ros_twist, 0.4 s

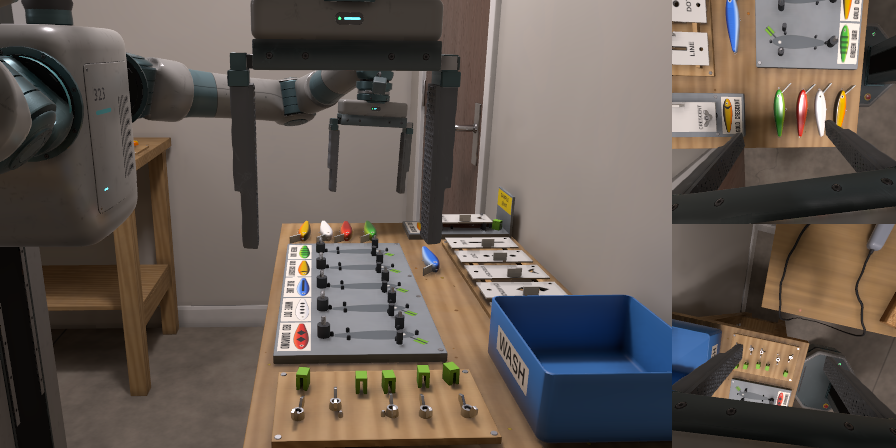R 448 -467 217, 0 0 -100, -100 -7 0, 128. L 531 252 85, -6 -8 -100, -98 -16 7, 128. Base. Camera 427 -909 350, 4 96 -28, 100 -4 0

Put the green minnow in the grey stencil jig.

right_twist: {linear: {x: 0.000, y: 0.000, z: 0.000}, angular: {x: 0.00, y: 0.00, z: 0.00}}
right_gripper: {position: 0.128}
left_twist: {linear: {x: 0.009, y: -0.049, z: 0.025}, angular: {x: 0.13, y: -0.10, z: -0.23}}
left_gripper: {position: 0.128}
cmd_vel: {linear: {x: 0.000, y: 0.000}, angular: {z: 0.000}}
